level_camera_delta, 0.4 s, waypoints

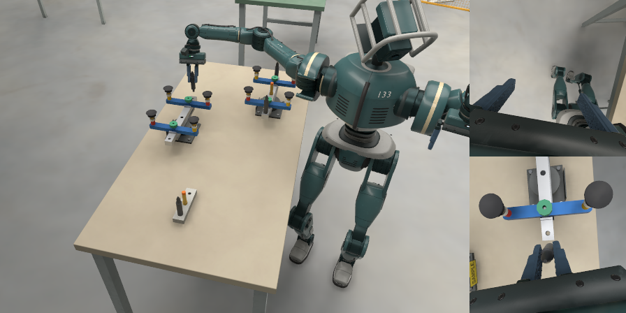R -185 901 1512, -4 94 -34, -100 0 10, 19. L 632 721 823, 0 100 0, -88 0 48, 110. Base. Camera 1065, 0 67 74, 100 -1 0

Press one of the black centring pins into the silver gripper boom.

R499502488499500500481 L500500500 B500500500
